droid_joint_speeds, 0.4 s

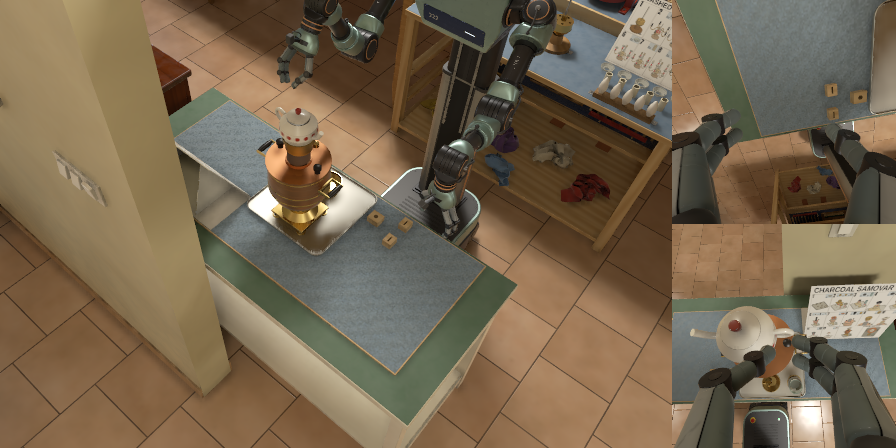R joints 54 -7 94 -7 -114 89, 673 -200 521, 55 -1 -83, 1 -100 1, 17, tips 0 -18 146, 12 17 147, -12 16 146. L joints 55 10 53 6 -108 68, 660 332 312, 1 0 -100, -27 -96 -1, 92, tips 0 55 145, 12 -55 146, -12 -54 147. Torso joints 860. Base. Camera 1679 754 1664, -48 -37 -80, -64 77 4

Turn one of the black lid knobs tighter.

[-0.74, 0.15, 1.22, 0.16, 0.18, -0.07, 0.86, 0.000, 0.000, 0.000, 0.000, 0.000, 0.000, 0.000, 0.000, 0.000, 0.01, 0.00, -0.02, 0.00, 0.01, 0.00, 0.27, 0.000, 0.000, 0.000, 0.000, 0.000, 0.000, 0.000, 0.000, 0.000, 0.000, 0.000, 0.000, 0.000]
